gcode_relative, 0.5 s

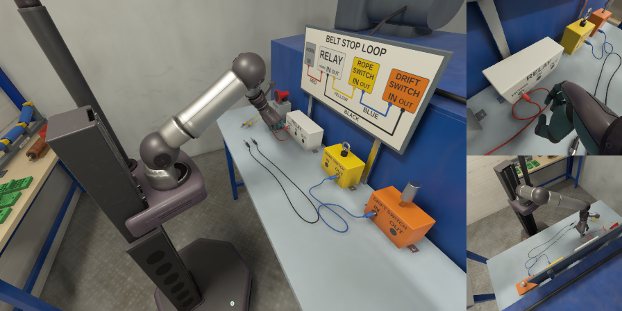R 647 127 71, 36 28 -89, 9 -96 -26, 12, tips 17 28 106, 17 66 108, 6 43 74, -10 40 64, -21 39 59. Base. Camera 1 -566 652, 37 69 -62, 83 -55 -11

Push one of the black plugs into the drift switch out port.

G91 G1 X-64.6 Y3.6 Z-6.4 A-5.3 B-3.7 C30.4 S12.2
M100 (ring) 0.0 0.0 1.2
